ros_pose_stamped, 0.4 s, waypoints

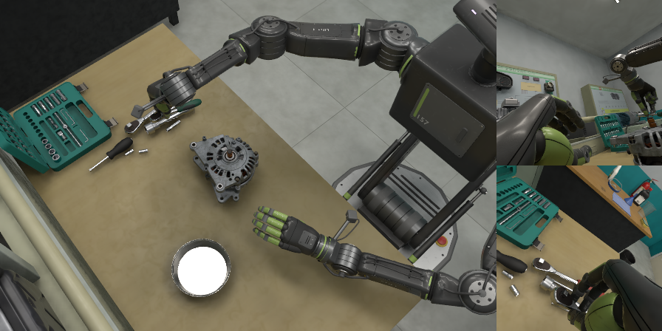R 560 -532 907, 0 2 -100, -9 -100 -2, 3, tips 15 37 124, 23 56 125, 2 54 125, -10 43 56, -22 42 51. L 538 -138 877, 25 -91 -34, -42 21 -88, 27, tips 15 -34 125, 21 -74 124, 4 -78 126, -12 -78 122, -30 -79 110. Camera 855 181 1968, -30 -37 -88, -76 65 -1
right_pose: {position: {x: 0.5601, y: -0.5321, z: 0.9072}, orientation: {x: -0.999, y: 0.046, z: 0.000, w: 0.012}}
right_gripper: {position: 0.0034}
right_thumb: {thumb_x: 0.0151, thumb_y: 0.0367, thumb_z: 0.1236}
right_index: {index_x: 0.0231, index_y: 0.0565, index_z: 0.1248}
right_middle: {middle_x: 0.0020, middle_y: 0.0538, middle_z: 0.1247}
right_ring: {ring_x: -0.0100, ring_y: 0.0432, ring_z: 0.0561}
right_little: {little_x: -0.0218, little_y: 0.0416, little_z: 0.0506}
left_pose: {position: {x: 0.5379, y: -0.1380, z: 0.8774}, orientation: {x: 0.253, y: -0.779, z: 0.573, w: 0.026}}
left_gripper: {position: 0.0268}
left_thumb: {thumb_x: 0.0150, thumb_y: -0.0340, thumb_z: 0.1245}
left_index: {index_x: 0.0214, index_y: -0.0739, index_z: 0.1239}
left_middle: {middle_x: 0.0044, middle_y: -0.0777, middle_z: 0.1256}
left_ring: {ring_x: -0.0123, ring_y: -0.0781, ring_z: 0.1219}
left_little: {little_x: -0.0296, little_y: -0.0790, little_z: 0.1096}

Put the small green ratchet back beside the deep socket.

right_pose: {position: {x: 0.5615, y: -0.5368, z: 0.8255}, orientation: {x: -0.999, y: 0.048, z: 0.002, w: 0.006}}
right_gripper: {position: 0.0000}
right_thumb: {thumb_x: 0.0170, thumb_y: 0.0648, thumb_z: 0.1106}
right_index: {index_x: 0.0207, index_y: 0.0420, index_z: 0.1188}
right_middle: {middle_x: 0.0049, middle_y: 0.0397, middle_z: 0.1169}
right_ring: {ring_x: -0.0102, ring_y: 0.0427, ring_z: 0.0557}
right_little: {little_x: -0.0212, little_y: 0.0411, little_z: 0.0515}
left_pose: {position: {x: 0.5308, y: -0.1486, z: 0.8734}, orientation: {x: 0.138, y: -0.843, z: 0.517, w: -0.053}}
left_gripper: {position: 0.0282}
left_thumb: {thumb_x: 0.0151, thumb_y: -0.0344, thumb_z: 0.1243}
left_index: {index_x: 0.0214, index_y: -0.0774, index_z: 0.1254}
left_middle: {middle_x: 0.0045, middle_y: -0.0774, middle_z: 0.1253}
left_little: {little_x: -0.0296, little_y: -0.0788, little_z: 0.1095}
